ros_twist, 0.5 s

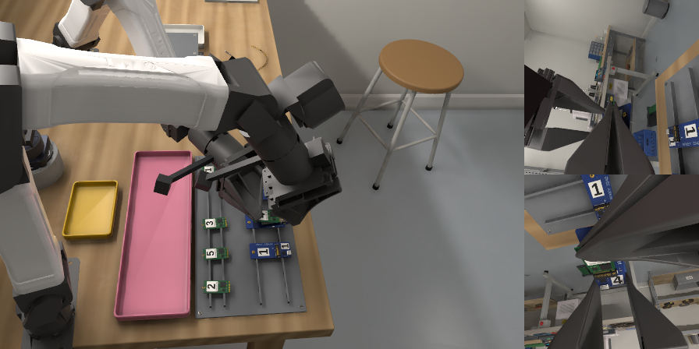R 430 -240 924, 52 -8 -85, 12 99 -2, 29. L 373 -235 920, 52 -86 -4, -6 1 -100, 1. Camera 271 -613 1466, 18 63 -76, 98 -18 8

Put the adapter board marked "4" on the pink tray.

right_twist: {linear: {x: -0.002, y: 0.001, z: -0.001}, angular: {x: 0.02, y: 0.01, z: -0.01}}
right_gripper: {position: 0.019}
left_twist: {linear: {x: 0.003, y: 0.001, z: -0.001}, angular: {x: 0.00, y: 0.00, z: 0.01}}
left_gripper: {position: 0.000}
